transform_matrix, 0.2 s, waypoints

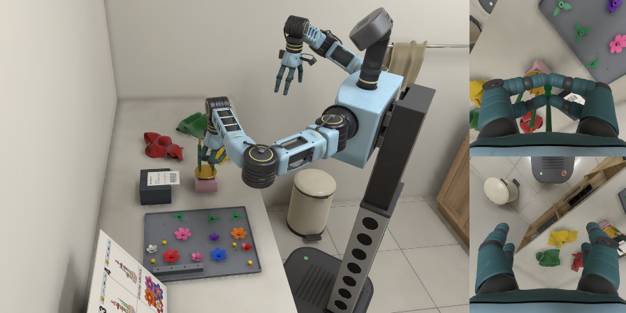R 344 -51 1189, 0 0 -100, 0 100 0, 112, tips 19 -66 131, 19 66 131, -19 66 131, -19 -66 131. L 426 320 1007, 1 0 -100, 7 100 0, 0, tips 19 6 108, 19 -6 108, -19 -8 108, -19 9 108. Base. Camera -180 1256 1855, 40 -70 -59, -85 -53 6
right matrix: -1.000 0.000 -0.002 0.344 0.000 1.000 -0.002 -0.051 0.002 -0.002 -1.000 1.189; gripper: 0.112; thumb: 0.019 -0.066 0.131; index: 0.019 0.066 0.131; middle: -0.019 0.066 0.131; ring: -0.019 -0.066 0.131
left matrix: -0.997 0.071 0.007 0.426 0.071 0.997 0.004 0.320 -0.007 0.004 -1.000 1.007; gripper: 0.000; thumb: 0.019 0.006 0.108; index: 0.019 -0.006 0.108; middle: -0.019 -0.008 0.108; ring: -0.019 0.009 0.108
base: 0.000 0.000 0.000

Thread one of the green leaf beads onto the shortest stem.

right matrix: -1.000 0.000 -0.001 0.345 0.000 1.000 -0.001 -0.051 0.001 -0.001 -1.000 1.189
left matrix: -0.997 0.080 -0.001 0.434 0.080 0.997 -0.002 0.292 0.001 -0.002 -1.000 1.003; thumb: 0.019 0.003 0.106; index: 0.019 -0.002 0.105; middle: -0.019 -0.003 0.104; ring: -0.019 0.004 0.104
